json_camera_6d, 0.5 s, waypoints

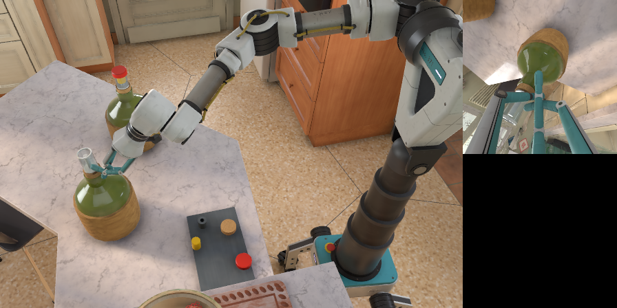R -349 61 1100, -59 56 59, 8 76 -64, 47, tips 0 5 189, -36 -11 181, 40 -26 175. Base. Camera 1137, 0 -65 -76
{"arm": {"position": [-0.349, 0.061, 1.100], "rotation": [0.806, 0.329, 0.492, 0.080, 0.763, -0.641], "gripper": 0.047, "thumb": [0.000, 0.005, 0.189], "index": [-0.036, -0.011, 0.181], "middle": [0.040, -0.026, 0.175]}, "base": [0.000, 0.000, 0.000]}

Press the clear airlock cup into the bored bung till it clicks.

{"arm": {"position": [-0.352, 0.060, 1.110], "rotation": [0.817, 0.323, 0.477, 0.074, 0.762, -0.644], "gripper": 0.029, "thumb": [0.000, -0.009, 0.193], "index": [-0.024, -0.013, 0.188], "middle": [0.023, -0.014, 0.188]}, "base": [0.000, 0.000, 0.000]}
